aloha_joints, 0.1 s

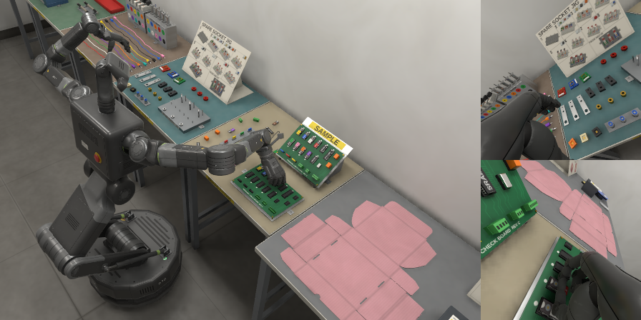R joints -41 116 29 93 73 -85 121, 448 -561 20, 2 -1 -100, -12 -99 1, 0, tips 18 38 105, 21 49 104, 7 44 69, -10 40 61, -21 39 55. L joints 116 92 -66 116 93 -95 24, 358 433 236, 0 0 -100, -100 0 0, 96, tips 15 12 123, 21 -106 124, 4 -106 125, -13 -107 122, -28 -104 102. Torso joints 215. Base. Camera -560 -1250 1346, 53 47 -70, 70 -71 5
[2.022, 1.606, -1.152, 2.025, 1.626, -1.662, 0.426, 1.00, 0.015, 0.012, 0.123, 0.021, -0.106, 0.124, 0.004, -0.106, 0.125, -0.013, -0.107, 0.122, -0.028, -0.104, 0.102, -0.718, 2.017, 0.511, 1.616, 1.268, -1.490, 2.114, 0.00, 0.018, 0.038, 0.105, 0.021, 0.049, 0.104, 0.007, 0.044, 0.069, -0.010, 0.040, 0.061, -0.021, 0.039, 0.055, 0.215, 0.000, 0.000, 0.000]

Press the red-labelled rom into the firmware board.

[2.024, 1.611, -1.150, 2.026, 1.629, -1.662, 0.423, 1.00, 0.015, 0.012, 0.123, 0.021, -0.106, 0.124, 0.004, -0.106, 0.125, -0.013, -0.107, 0.122, -0.028, -0.104, 0.102, -0.693, 2.007, 0.540, 1.629, 1.270, -1.533, 2.078, 0.00, 0.018, 0.034, 0.106, 0.018, 0.060, 0.108, 0.007, 0.044, 0.074, -0.009, 0.040, 0.063, -0.021, 0.039, 0.057, 0.215, 0.000, 0.000, 0.001]
